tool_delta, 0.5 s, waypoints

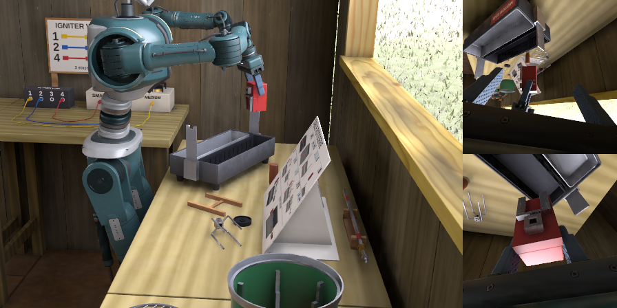R 96 427 2027, 30 94 13, -41 0 91, 55. L 36 377 2258, 31 68 -66, 95 -20 24, 110. Base. Camera 705, 1 31 95, 100 -2 0

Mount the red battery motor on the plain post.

R441615535478500437490 L500500500 B500500500
